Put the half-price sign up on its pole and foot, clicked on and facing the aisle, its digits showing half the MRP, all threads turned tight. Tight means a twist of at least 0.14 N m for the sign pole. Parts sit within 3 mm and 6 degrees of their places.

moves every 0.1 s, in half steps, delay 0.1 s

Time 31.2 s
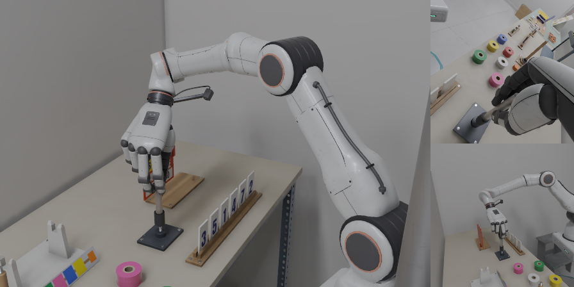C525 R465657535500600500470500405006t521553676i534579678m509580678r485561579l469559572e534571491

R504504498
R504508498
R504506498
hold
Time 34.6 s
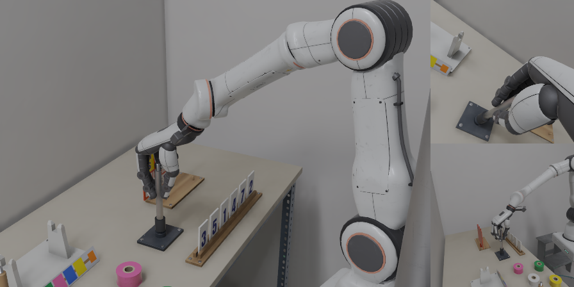C525 R465662534500600500415500553006t519553676i534578678m509582678r485561579l469559572e561549457

R502502494500528500500
R502502494500528500500
R502502494501528499500
R502502494500530497500
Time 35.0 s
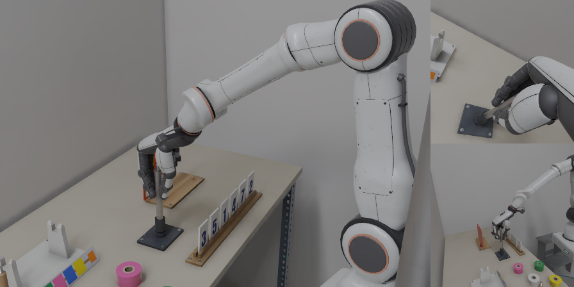C525 R465662534499600500429499570005t519553676i534578678m509582678r485561579l469559572e561548455

R502502494500530497500t505515495m499489495
R501502496501528499500
R501502496500530500500
R501502496499540499500
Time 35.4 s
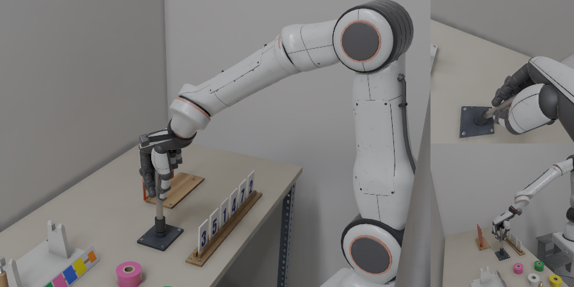C525 R465662534499600501446499584005t520554676i534579678m508582678r485561579l469559572e560548454

R500502494500552497500
R500500494501560499500
R498500496501570499500
R498500496500582497500
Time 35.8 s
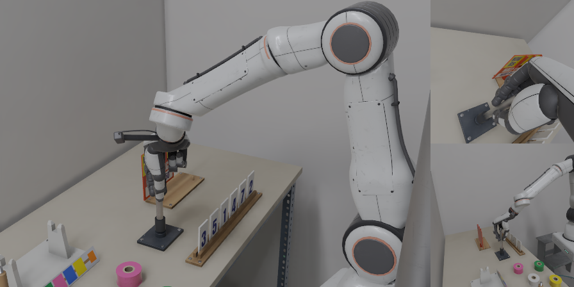C525 R464662534499600500484499599005t521554676i534579678m508582678r485561579l469559572e556549455

R497500497500590497500i498490496
R497500497500596497500
R497500497499596499500
R497500500499598499500
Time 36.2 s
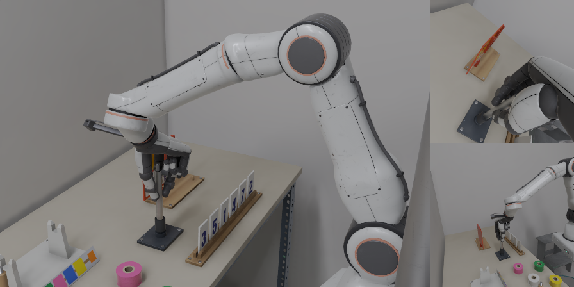C525 R464662534499600501551500586005t521554676i534579678m508581678r485561579l469559572e540555460

R497500500499602499500
R497500500499600499500
R499500501497602500500
R500500503497602500500
